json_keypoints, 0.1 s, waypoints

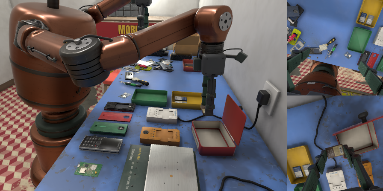R 770 -330 89, 9 0 -100, 3 -100 0, 52. L 510 -21 260, 0 0 -100, 0 -100 0, 138. Camera 633 -907 409, -12 88 -46, 99 14 0
{"right": {"points": [759.3, -330.4, 208.4, 768.6, -294.0, 88.9, 770.7, -365.8, 88.8]}, "left": {"points": [510.1, -20.6, 379.5, 509.9, -99.7, 259.6, 509.9, 58.3, 259.5]}}

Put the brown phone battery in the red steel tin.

{"right": {"points": [760.6, -397.7, 206.0, 768.3, -363.3, 86.6, 775.2, -429.1, 86.5]}, "left": {"points": [510.0, -21.1, 379.7, 509.9, -100.0, 259.7, 509.9, 58.0, 259.8]}}
